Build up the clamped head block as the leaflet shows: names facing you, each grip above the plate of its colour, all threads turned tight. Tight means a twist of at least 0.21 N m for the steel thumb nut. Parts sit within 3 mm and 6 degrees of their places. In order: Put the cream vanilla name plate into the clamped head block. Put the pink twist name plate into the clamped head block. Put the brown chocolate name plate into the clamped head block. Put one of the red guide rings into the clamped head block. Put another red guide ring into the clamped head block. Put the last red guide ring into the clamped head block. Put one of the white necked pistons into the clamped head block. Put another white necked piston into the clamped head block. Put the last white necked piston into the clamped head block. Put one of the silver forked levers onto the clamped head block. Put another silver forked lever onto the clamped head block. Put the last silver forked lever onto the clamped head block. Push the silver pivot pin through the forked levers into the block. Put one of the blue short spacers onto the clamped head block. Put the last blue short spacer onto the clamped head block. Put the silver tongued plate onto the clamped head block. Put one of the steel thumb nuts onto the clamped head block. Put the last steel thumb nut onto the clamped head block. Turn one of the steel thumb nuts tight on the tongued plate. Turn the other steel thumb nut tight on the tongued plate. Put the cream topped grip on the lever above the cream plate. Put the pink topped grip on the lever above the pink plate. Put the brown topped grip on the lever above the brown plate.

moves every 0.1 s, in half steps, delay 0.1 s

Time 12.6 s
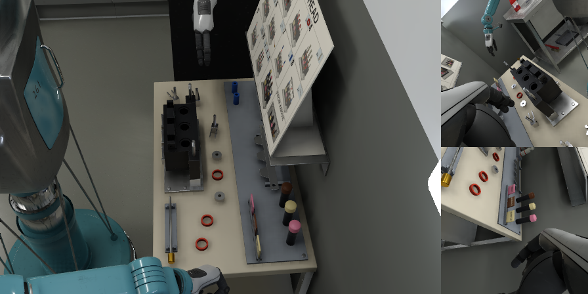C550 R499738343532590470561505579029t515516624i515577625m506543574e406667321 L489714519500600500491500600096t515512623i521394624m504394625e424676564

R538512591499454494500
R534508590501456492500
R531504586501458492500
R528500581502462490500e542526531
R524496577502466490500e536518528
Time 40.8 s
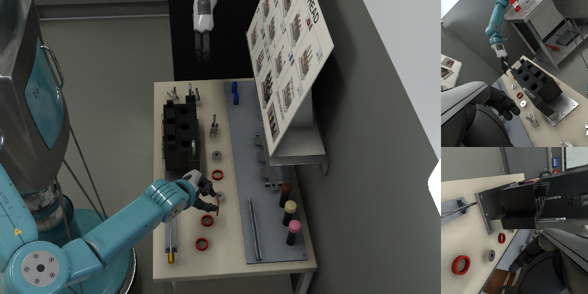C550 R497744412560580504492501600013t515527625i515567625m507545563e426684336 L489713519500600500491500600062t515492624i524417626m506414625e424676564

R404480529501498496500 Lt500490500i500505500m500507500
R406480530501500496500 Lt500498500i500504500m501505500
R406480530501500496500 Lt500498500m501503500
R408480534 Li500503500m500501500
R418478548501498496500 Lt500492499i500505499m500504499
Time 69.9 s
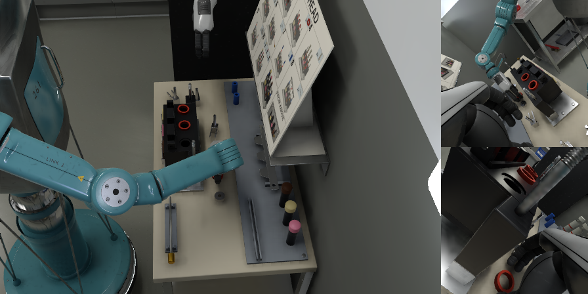C550 R501763448499600500499500600042t515518624i524575625m506575625e446699387 L489713519500600500491500600036t515479624i524428626m507428625e424676564

R500504500
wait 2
Rt500505500i500496500m500495500
R500502498
Rt500505500i500496500m500495500
Rt500504500i500496500m500495500
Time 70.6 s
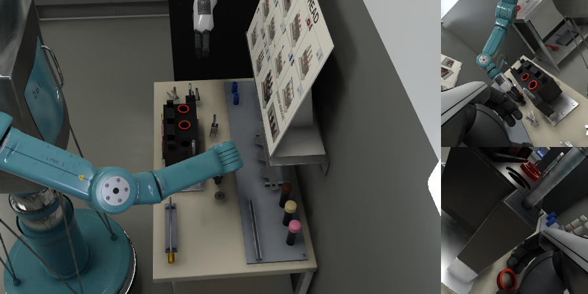C550 R501764448500600500499500600035t516522624i524572625m506571625e446699388 L489713519500600500491500600036t515479624i524428626m507428625e424676564

Ri500496500m500495500
Rt500504500i500496500m500495500
Ri500496500m500495500
Rt499499500i500496500m500500501
Ri500496500m500501500
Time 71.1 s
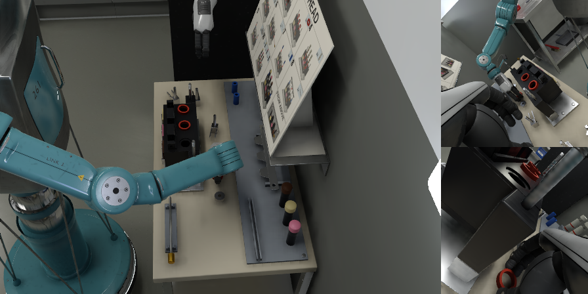C550 R501764448500600500499500600027t516524624i524566625m506566625e446699388 L489713519500600500491500600036t515479624i524428626m507428625e424676564

R500502500i500496500
Rt500503500i500501500m500499500
Rt501507499i499500500m500496499
Rt501511498i499498499m500494498
Rt501512497i499495498
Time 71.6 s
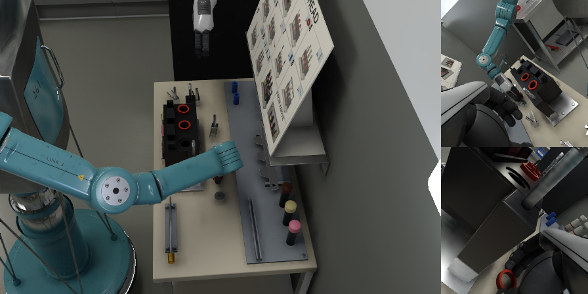C550 R501764448500600500499500600026t515524624i524565625m506565625e446699388 L489713519500600500491500600036t515479624i524428626m507428625e424676564

R500498500t501511498
R500490500m500494498
R500480500e506490487
R502472500
R502468500
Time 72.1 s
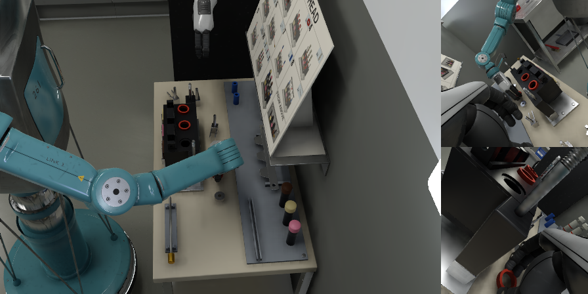C550 R501761448500600500499500600025t515525624i523564625m507565625e446698387 L489713519500600500491500600036t515479624i524428626m507428625e424676564

R500468500
R500476500
R500488500
hold
hold
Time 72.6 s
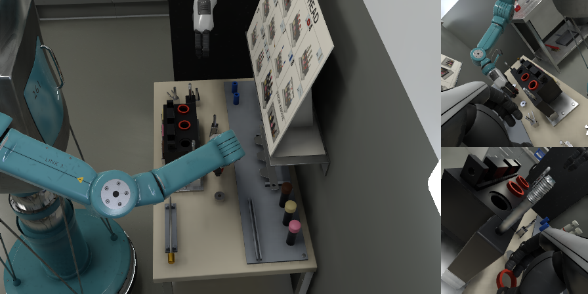C550 R501756448500600500499500600025t515525624i523564625m507565625e447696384 L489713519500600500491500600036t515479624i524428626m507428625e424676564

hold
R494476501500502500500 L515506496496488499500
R489448504500504498500 L528516488492472499500
R483420503501504496500 L536530475489456494500
R479402505501506496500 L536540465487446492500
R477394504501508496500 L536544461485442490500
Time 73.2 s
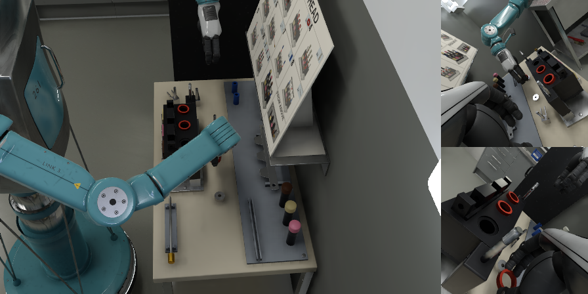C550 R498743448502600500502500600025t515525624i523564625m507565625e447695378 L495718515503600494468506595036t515479624i524428626m507428625e424679564

R477394504503506496500 L537546459485440490500
R477394506503506496500 L538544463485440490500
R474406510500506498500 L542538466488442488500
R461464516500508498500e501492484 L549530473488442484500
R446526520501508496500 L556522480491440482500
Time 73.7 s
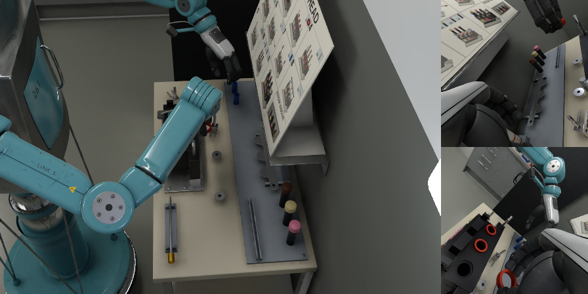C550 R492717450506600500508499600025t515525624i523564625m507565625e449688371 L507729505517598488425520563036t515479624i524428626m507428625e419688563

R439562513501506496500 L563514488493440483500
R447566502 L570508493493440483500
R468554497502502500500 L571506497495440481500
R488538500 L569506497497442481500
R498520502500500500500 L561506499496450485500
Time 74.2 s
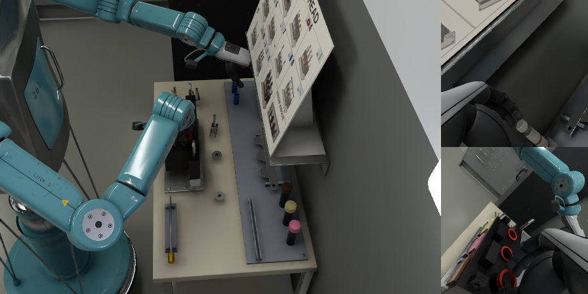C550 R480730452508600501513498599025t515525624i524564625m507565625e443696366 L525732503536593496408536515036t515479624i524428626m507428625e422701548

L545504499498462489500
L524502500499478492500
hold
hold
hold
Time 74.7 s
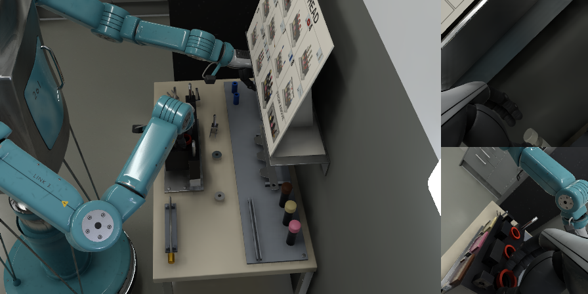C550 R479732452508600501513498599025t515525624i523564625m507565625e442697366 L533733503542591503410543493036t515479624i524428626m507428625e425705534

R502506498 L506512499502498500500
R502510498 L512524500
R500510498 L512526500
R498508500 L510524502
R496506499 L510522502
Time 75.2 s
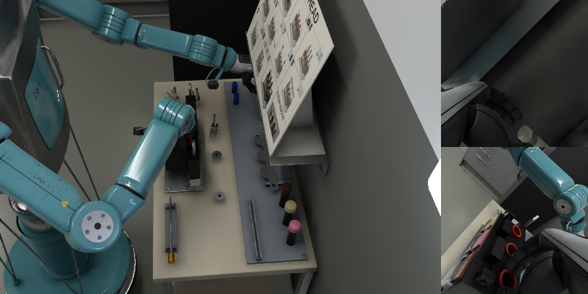C550 R480734452508600501513498599025t515525624i524564625m507565625e442697366 L535737504542591504410542493036t515479624i524428626m507428625e426706531

R496502499 L510520500
R500502500499500508500 L506512501
R504504501499500516500
R504504501500500514500
Ri500496500
